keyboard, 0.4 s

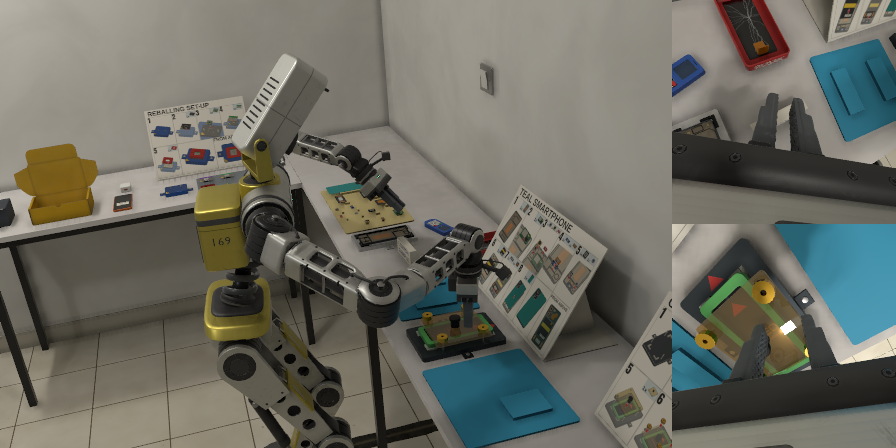R 220 964 1491, -1 100 0, -20 0 -98, 38. L 100 887 2002, 66 70 -27, -38 0 -93, 14. Base. Camera 1835, -4 42 91, 99 10 0

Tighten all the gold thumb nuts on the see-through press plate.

R> d30 f20 w7 q50
